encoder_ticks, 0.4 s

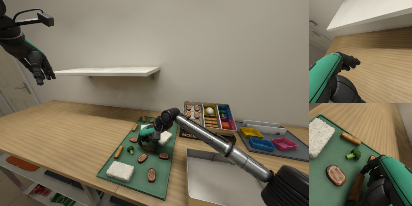R joints 78 2 -68 71 76 -66 -21, 503 180 28, 0 1 -100, 14 99 1, 42, tips 15 8 125, 15 86 126, 6 43 71, -10 40 63, -21 40 57. L joints 22 116 15 89 90 -91 44, 421 537 368, 1 1 -100, -71 -70 -1, 96, tips 15 12 123, 21 -106 124, 4 -106 125, -13 -107 122, -28 -104 102. Torso joints 224. Base. Head 17 16. Camera 158 27 429, 87 28 -41, 28 -96 -4
2935,2070,1269,2860,2914,1294,1813,42,15,8,125,15,86,126,6,43,71,-10,40,63,-21,40,57,2301,3369,2218,3066,3070,1010,2548,96,15,12,123,21,-106,124,4,-106,125,-13,-107,122,-28,-104,102,224,0,0,2048,2238,2231

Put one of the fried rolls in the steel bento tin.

2971,2064,1295,2864,2929,1254,1830,39,15,10,125,15,84,126,6,43,70,-10,40,63,-21,40,57,2301,3369,2218,3066,3070,1010,2548,96,15,12,123,21,-106,124,4,-106,125,-13,-107,122,-28,-104,102,224,0,0,2048,2238,2231
